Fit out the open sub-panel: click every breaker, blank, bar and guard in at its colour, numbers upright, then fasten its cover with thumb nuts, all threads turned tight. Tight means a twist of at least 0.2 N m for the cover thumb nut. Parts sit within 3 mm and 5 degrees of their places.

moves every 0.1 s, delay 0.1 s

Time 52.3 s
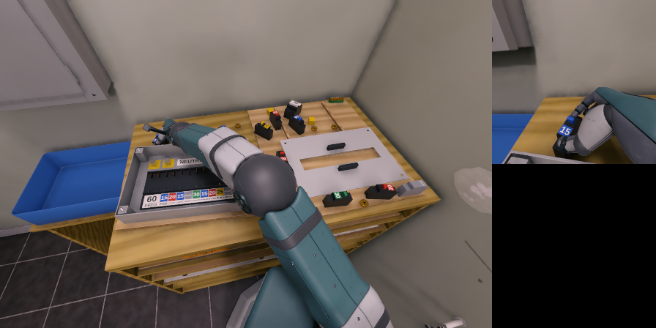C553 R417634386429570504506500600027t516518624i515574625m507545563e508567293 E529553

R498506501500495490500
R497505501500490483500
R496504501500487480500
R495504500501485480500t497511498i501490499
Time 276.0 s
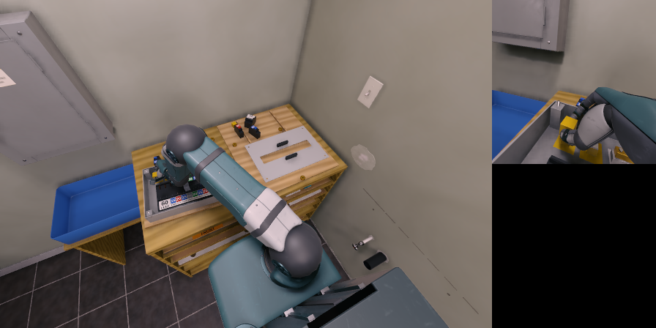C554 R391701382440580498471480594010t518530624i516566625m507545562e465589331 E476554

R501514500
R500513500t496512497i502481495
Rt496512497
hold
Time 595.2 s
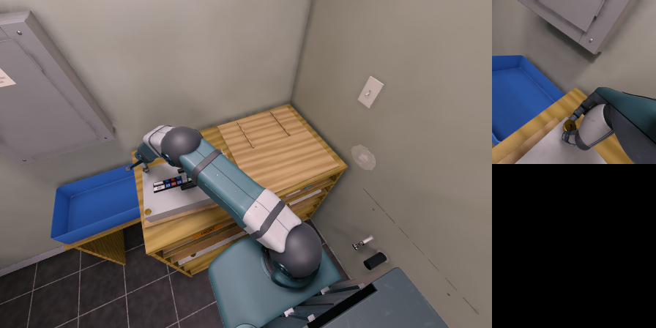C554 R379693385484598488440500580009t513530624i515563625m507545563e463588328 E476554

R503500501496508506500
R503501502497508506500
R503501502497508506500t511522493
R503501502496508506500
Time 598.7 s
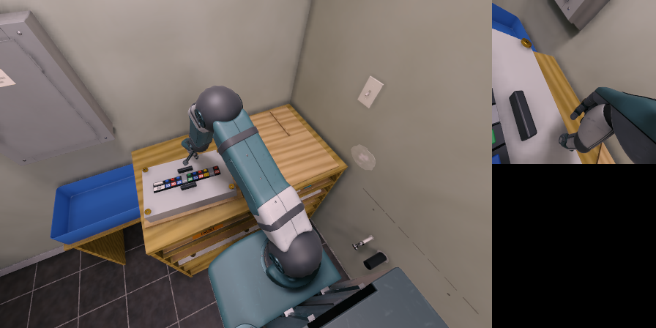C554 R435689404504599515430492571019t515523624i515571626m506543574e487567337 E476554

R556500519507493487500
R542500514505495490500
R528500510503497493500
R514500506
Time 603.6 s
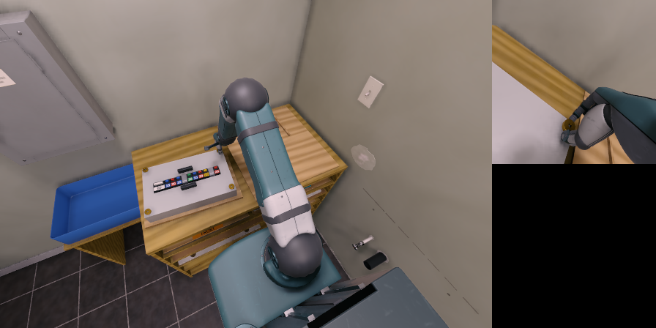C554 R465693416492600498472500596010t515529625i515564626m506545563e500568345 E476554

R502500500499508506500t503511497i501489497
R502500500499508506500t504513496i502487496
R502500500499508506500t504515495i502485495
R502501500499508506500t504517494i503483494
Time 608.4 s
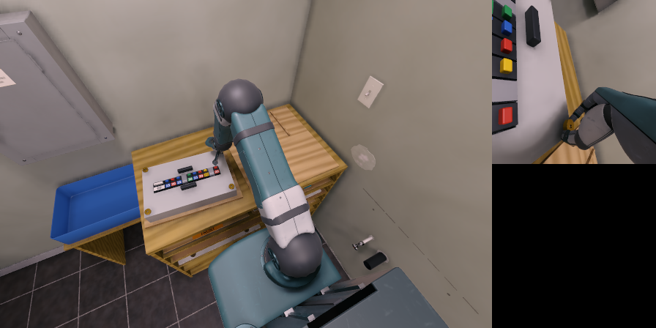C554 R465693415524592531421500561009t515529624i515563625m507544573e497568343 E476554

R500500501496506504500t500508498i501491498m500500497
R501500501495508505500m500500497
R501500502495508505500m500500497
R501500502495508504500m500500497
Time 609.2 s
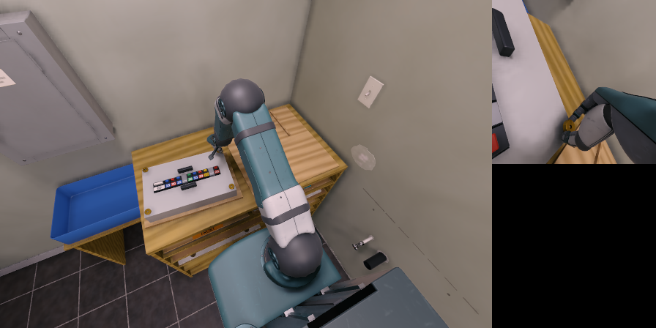C554 R464693415517597516433500575010t513529624i515563625m507544566e498568344 E476554

R502500501496508504500t504518494i502484494
R502500501497508504500t506520494i503482494m500501498
R502500501497508505500i503482493
R503500501497508505500
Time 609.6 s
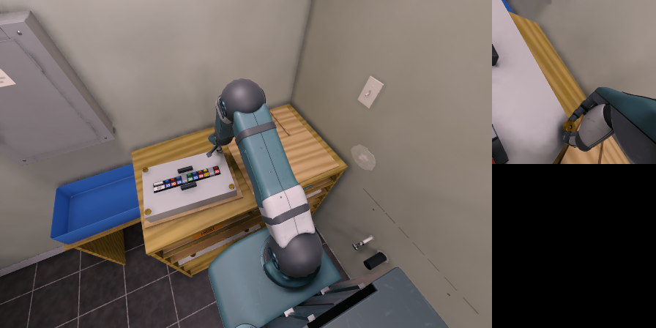C554 R464693415511599508444500583009t512529624i516562625m507545563e498568344 E476554

R503500501497508504500t507520493
R503499501497508504500
R503499501497508505500t509521494
R503500501498508505500
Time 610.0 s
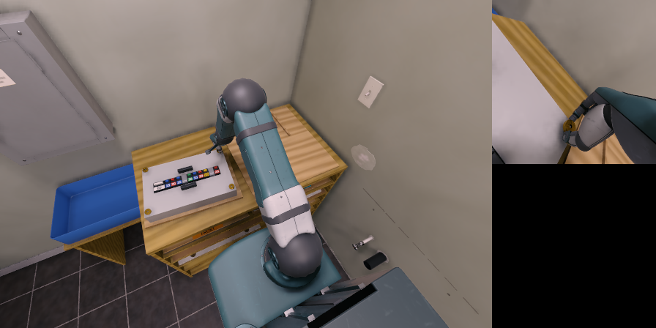C554 R465693415505600503453500588009t512530624i516562625m507545562e499568344 E476554

R503500501498508505500
R502500501498508505500
R502500501498508505500
R503500500498508505500
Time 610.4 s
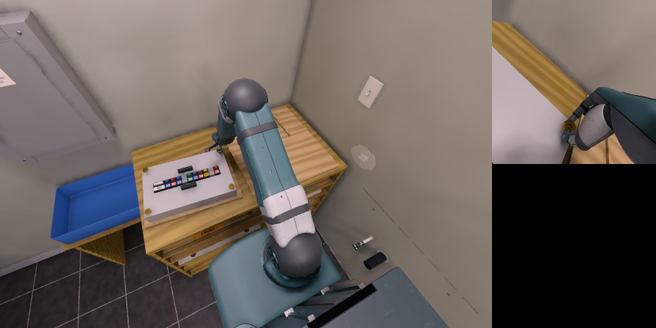C554 R465693416498600500464499593009t513529624i516562625m507545562e499568345 E476554

R503500500498508505500
R503500500498508505500
R503500500498508506500
R503500500499508506500
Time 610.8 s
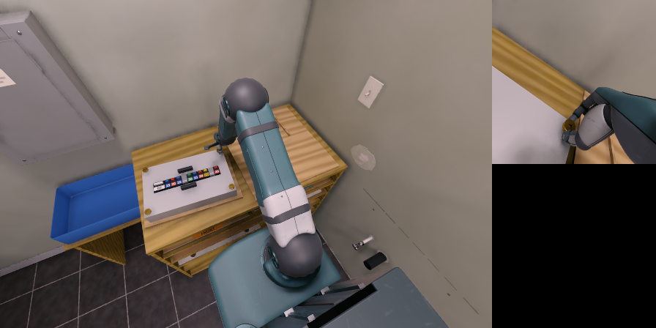C554 R465693416491600498473500596009t513530624i516563625m507545562e500568345 E476554

R503500500499508506500
R503500500499508506500t508520493
R503500500499508506500
R503500500499508506500
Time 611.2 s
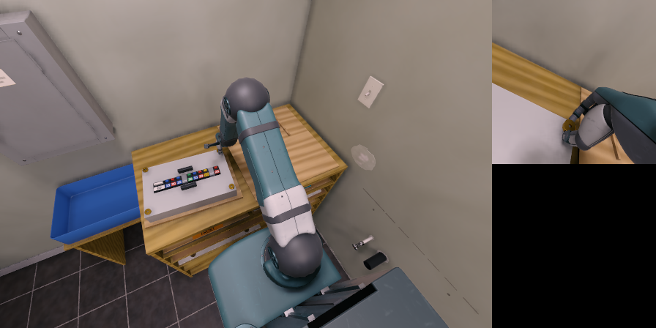C554 R465693416483598498484500599009t513530624i516563625m507545562e500568345 E476554

R503500500499508506500
R503500500499509507500
R503500500500509507500
R504500499500508507500t510520493i502482494
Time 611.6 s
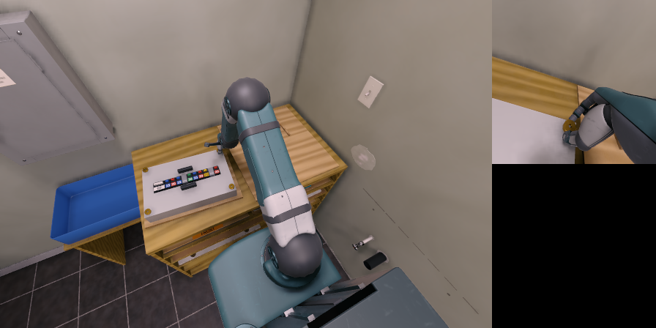C554 R465693416472596499498500600009t512530624i516563625m507545562e501568345 E476554

R504501499500508506500
R503501500500505504500
Rt512519494
hold
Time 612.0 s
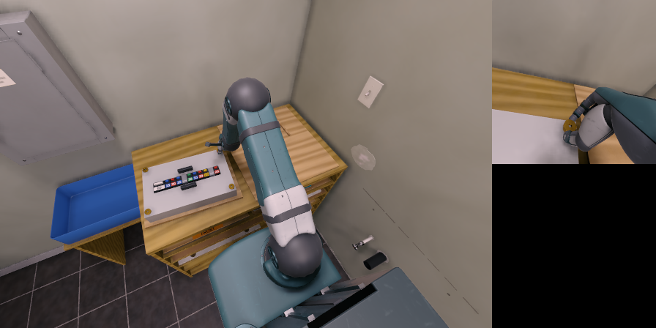C554 R465693415466594502505500600009t511530623i515564625m507545562e501568345 E476554

hold
Rt507510497i501490497
Rt499500500i500499500
Rt500498500i500502500
Rt500496500i500504500
Rt502494500i500506499m500499503
Rt503493501i500505500m500499506
Rt504493501i500503500m500500507
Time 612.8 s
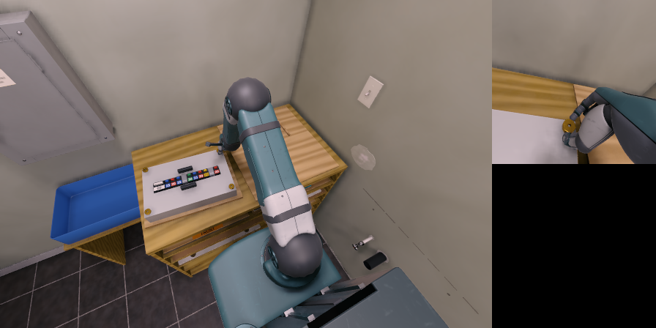C554 R466693415465594502506500600015t512527623i515569625m507545564e501568345 E476554

Rt504494501m499500506
Rt503495501m499500506
Rm500499505
Rm500500502
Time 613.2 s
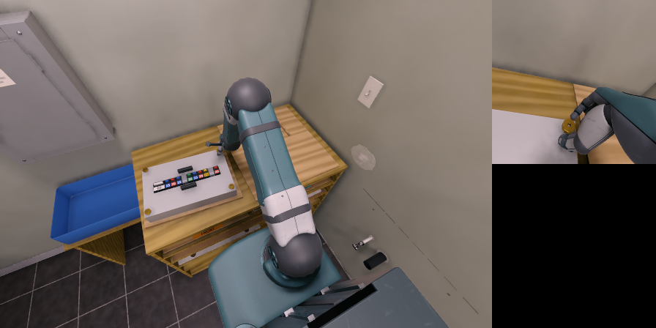C554 R466693415465594502506500600022t516521624i515571625m506544571e501568345 E476554

Rm500500502
Rt500500501m500500501
R500500500500498498500t500501500
R499500500500494495500t499502500
R497500501501487489500
R495499501502479484500t498502500
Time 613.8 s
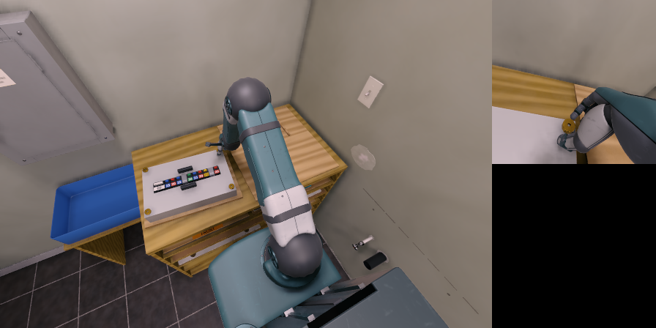C554 R466693415469595501502500600022t517521625i515571625m506544574e501568345 E476554

R495499501503474480500t497502500
R496500500505472480500
R496500499507472481500
R496500498509471482500
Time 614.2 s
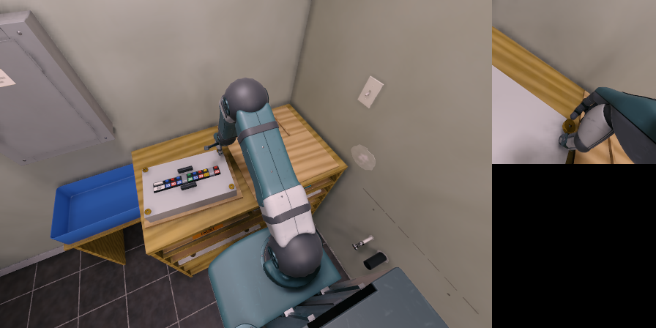C554 R465693416495600499468499595020t515523625i515571625m506544574e500568345 E476554

R497501497511472482500t500500499
R498501496513473483500
R498501497513477486500
R498501498510483490500
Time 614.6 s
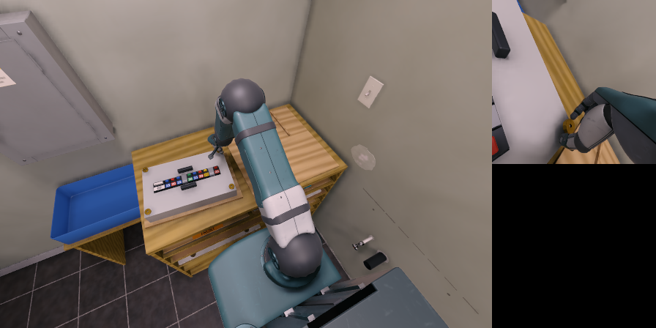C554 R465693415518597517432499574019t515523624i515571625m506544574e498568344 E476554

R499501499506490494500t500503500i500495500
hold
hold
R500500500500500500500t500503501i500495500
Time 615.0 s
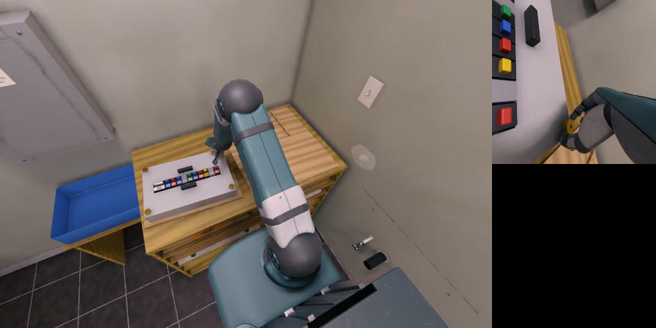C554 R465693415523592531421500561017t515524624i515569625m506544574e497568343 E476554

Ri500495500
Rt500503500i500495500
Rt500506500i499500500
Rt501504500
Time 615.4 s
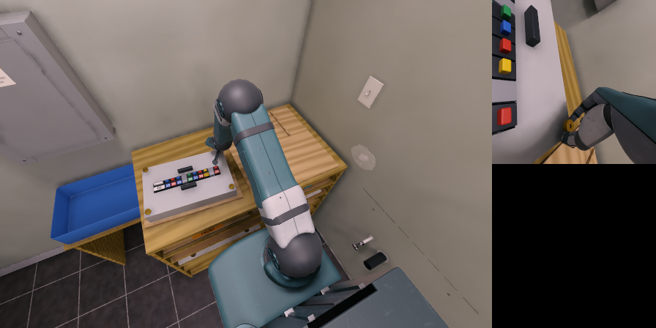C554 R464693415524592531421500561012t514528625i515565626m506544574e497568343 E476554

Rt501508498i501491497m500500499
R500500500t502515495i503482494m500500497
hold
Rm500500497
R500500500499502501500t502515496m500500497
R501500500497505503500m500500497
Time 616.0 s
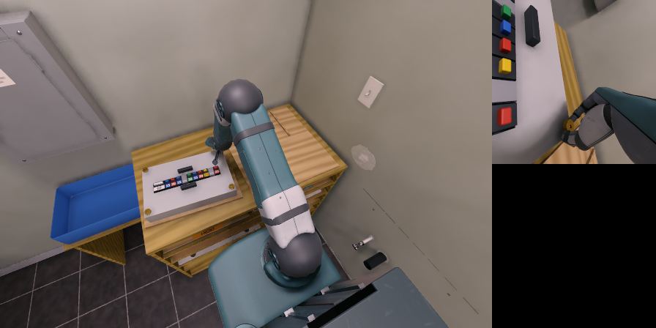C554 R464693415523592531421500561010t514529624i515563625m506544572e497568343 E476554

R501499501495507504500t503517495i503483495m500500497
R501499501495508504500i503482494m500500497
R501500501495508504500t504520494i503481493m500500497
R502500501495508504500t504521493i503479492m500500497
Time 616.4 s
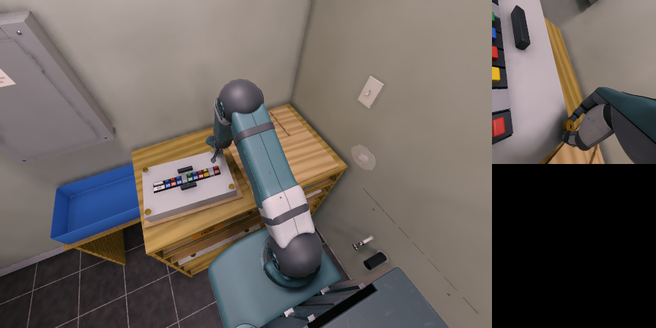C554 R464693415521595524425500566010t513529624i516563625m507544568e497568343 E476554

R502500501495508504500m500500497
R502500501496508505500t506521493i503480493m500500497
R503500501496508505500
R503500501496508504500
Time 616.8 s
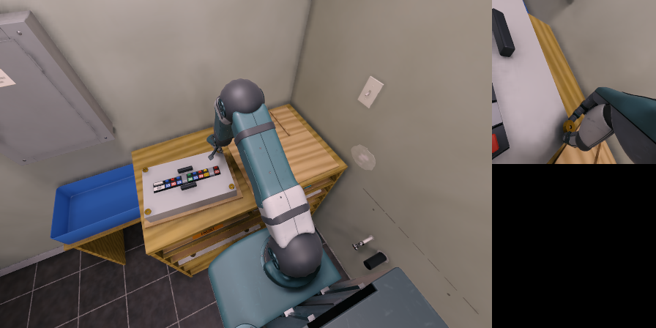C554 R464693415517597515434500575010t511528624i516562625m507544564e498568344 E476554

R503500502496508504500t509522493m500501499
R503500501496508505500
R503500501496508505500
R503500501497508505500
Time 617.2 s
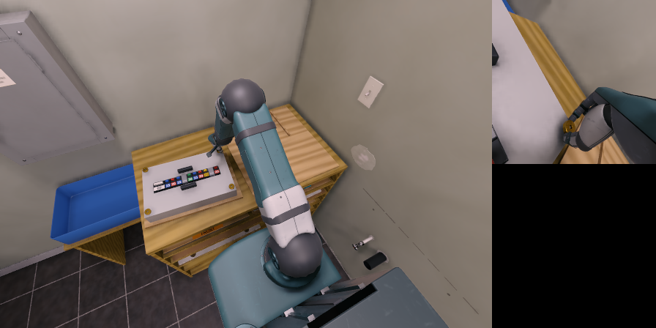C554 R464693415512599509442500582010t510528624i516562625m507545563e498568344 E476554

R503500501497508505500t511522493
R503500501497508505500
R502500500497508505500
R502499500497508505500
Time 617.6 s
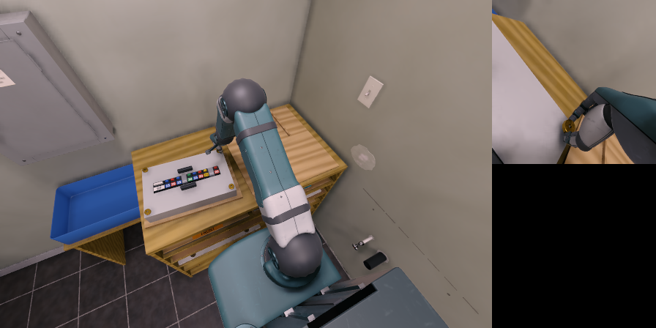C554 R464693416506600504452499588010t510529624i516562625m507545563e499568344 E476554

R502499500497508505500t512522493
R502500500498508505500
R502500500498508505500
R502500500498508505500
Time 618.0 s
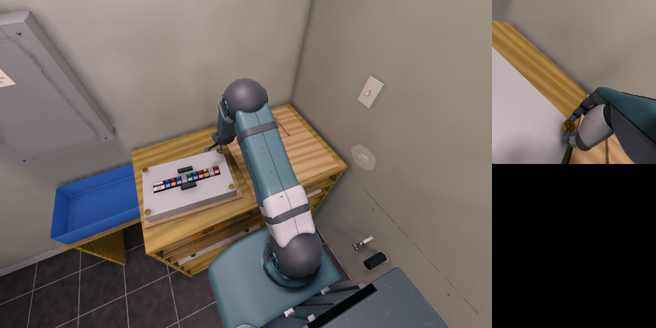C554 R465693416498600499464500593009t514529624i516562625m507545563e499568344 E476554

R502500500498508505500
R502500500499508505500
R502500500499508506500
R503500500499508506500
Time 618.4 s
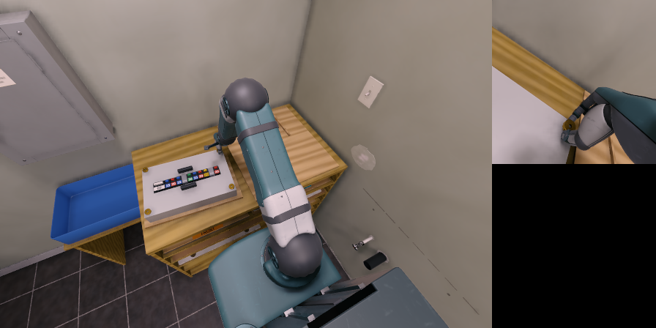C554 R465693416490599498475500597009t515530624i516562625m507545563e500568345 E476554

R503500500499508506500
R503500500499508506500
R503500500499508506500
R503500500499508506500
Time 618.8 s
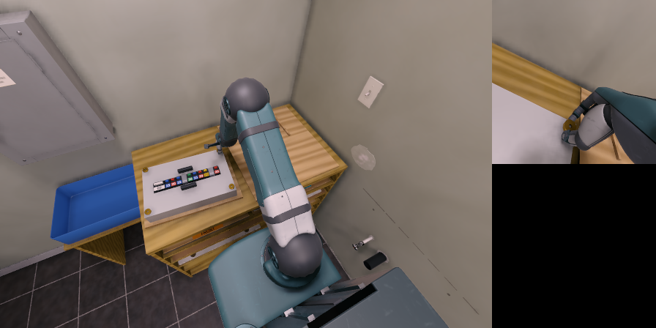C554 R465693415482598498484499599009t514530624i516563625m507545563e500568345 E476554

R504500500499509506500
R504500500499509507500
R504500500500508507500t510520493
R504501500500508507500
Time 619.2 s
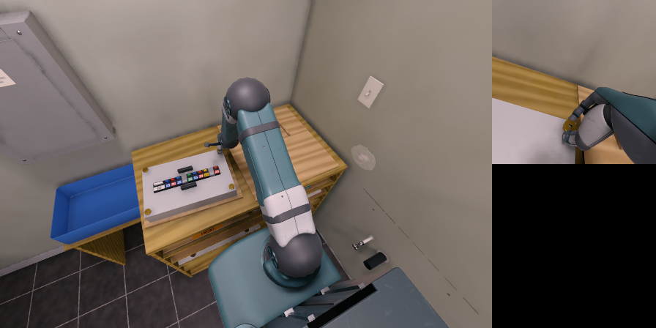C554 R465693415472596499497500600009t513530624i516563626m507545563e501568345 E476554

R504501500500507505500
Rt512520493
hold
R502500500500501500500
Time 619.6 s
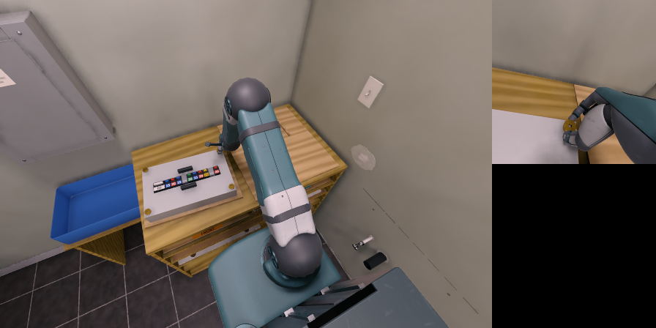C554 R465693415466594502505500600009t512530624i517563626m507545563e501568345 E476554

hold
Rt507510498i500489497
Rt500499500i500499500
Rt500498500i500502500
R503501501t500496500i500504500
Rt502493500i500507499m500499503
Rt502492501i499507499m500499507
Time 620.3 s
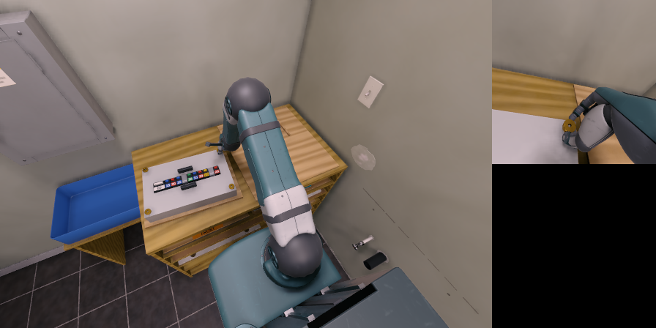C554 R466693415465594502506500600013t512528624i516567626m507545563e501568345 E476554

Rt503492501i499504500m500498507
R500500500t503493501i499500500m500499507
Rm500500505
hold
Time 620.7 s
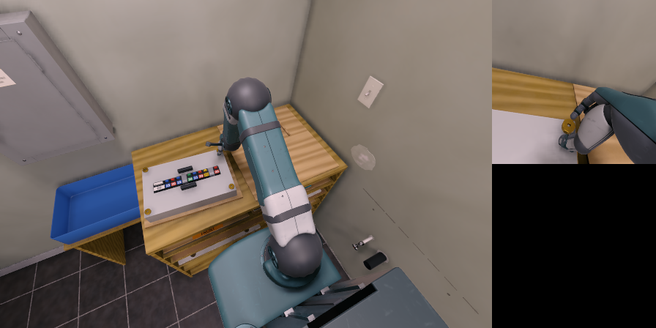C554 R466693415465594502506500600022t516520624i515572626m507543571e501568345 E476554

Rm499501502
hold
Rt500501500m500500501
R500497499m500500501
R501491498500499499500t500502500
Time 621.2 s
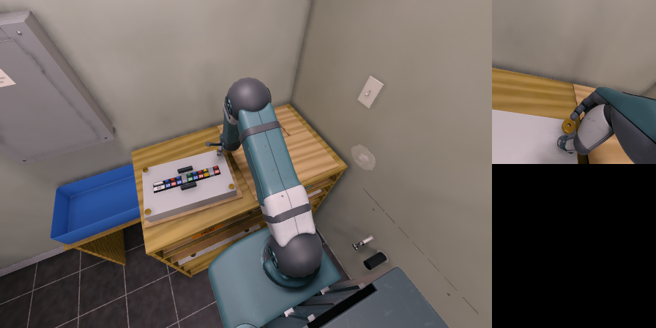C554 R466693415465594502506500600024t516519625i515571626m506544573e501568345 E476554

R503488488502494495500t499503500
R508490471504485489500t499503500
R511492458506479484500
R512494453507476482500
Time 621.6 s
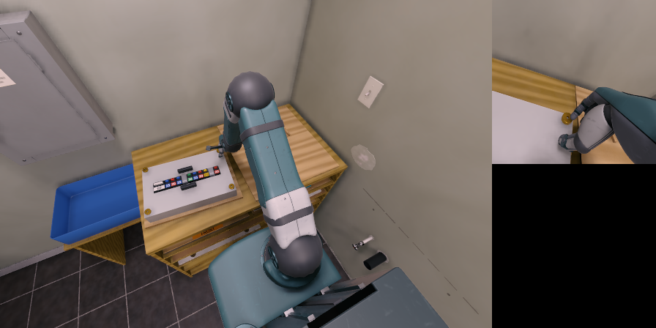C554 R469689407476597502492496600021t516522625i515571626m506544574e502563342 E476554

R511495452507475482500
R511496451507475482500
R511496451507475482500
R512497451507475482500
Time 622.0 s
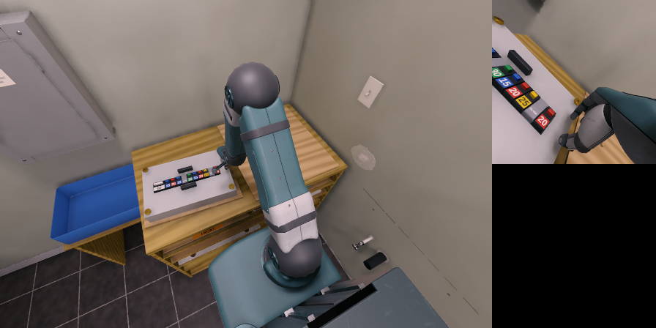C554 R474687390497600507459492591020t515522625i515571626m506544574e503554334 E476554

R512499452507475483500
R513501453507477485500
R511503460505482488500
R508506473502489493500
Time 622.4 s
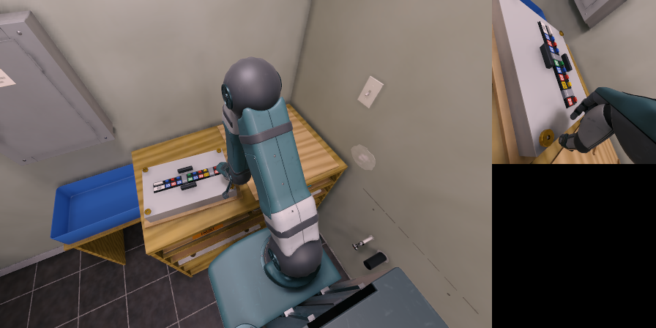C554 R481687368517596523426497567020t515522625i515571626m506544574e503549327 E476554

R505506487
R502504495500499499500
hold
hold
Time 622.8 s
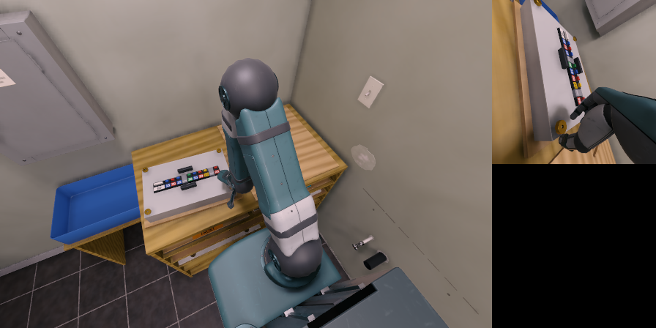C554 R483688363520595525422500562020t515522625i515571626m506544574e501550327 E476554

hold
R500505500
R500509499
R500511500
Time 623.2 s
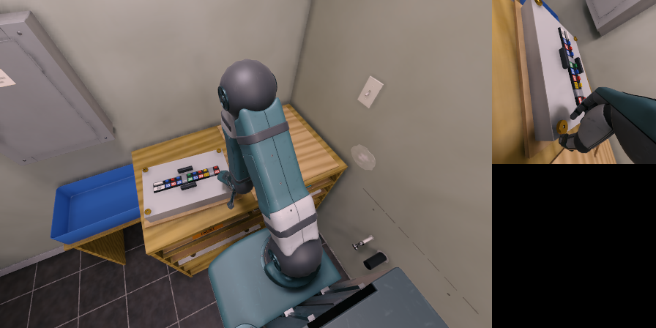C554 R483690363520595525422500562020t515522625i515571626m506544574e501550328 E476554

R500511500
hold
R500502500
hold
